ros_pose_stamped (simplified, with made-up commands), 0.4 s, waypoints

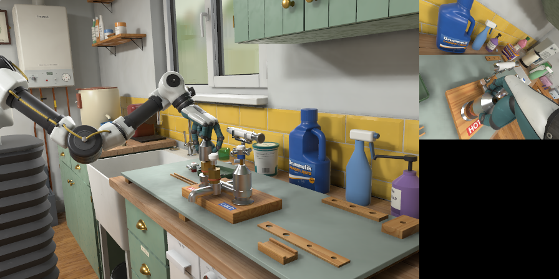R 509 -534 195, 0 0 -100, 46 -89 0, 44, tips 15 16 124, 24 74 125, 6 76 125, -10 42 56, -22 42 51. Base. Camera -172 -1388 416, 62 76 -18, 77 -64 -4
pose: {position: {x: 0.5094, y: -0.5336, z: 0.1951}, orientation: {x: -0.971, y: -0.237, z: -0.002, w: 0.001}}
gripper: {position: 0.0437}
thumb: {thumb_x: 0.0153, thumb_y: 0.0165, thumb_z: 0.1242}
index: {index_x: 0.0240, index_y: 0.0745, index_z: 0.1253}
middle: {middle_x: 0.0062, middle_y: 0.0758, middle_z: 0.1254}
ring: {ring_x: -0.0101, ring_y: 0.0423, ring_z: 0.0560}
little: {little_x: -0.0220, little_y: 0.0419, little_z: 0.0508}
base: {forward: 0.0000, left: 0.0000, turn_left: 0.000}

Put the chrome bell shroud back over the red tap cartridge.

pose: {position: {x: 0.5085, y: -0.5334, z: 0.1757}, orientation: {x: -0.970, y: -0.241, z: -0.002, w: 0.002}}
gripper: {position: 0.0287}
thumb: {thumb_x: 0.0163, thumb_y: 0.0336, thumb_z: 0.1213}
index: {index_x: 0.0228, index_y: 0.0654, index_z: 0.1244}
middle: {middle_x: 0.0062, middle_y: 0.0666, middle_z: 0.1232}
ring: {ring_x: -0.0102, ring_y: 0.0425, ring_z: 0.0558}
little: {little_x: -0.0216, little_y: 0.0419, little_z: 0.0507}
base: {forward: 0.0000, left: -0.0001, turn_left: 0.000}
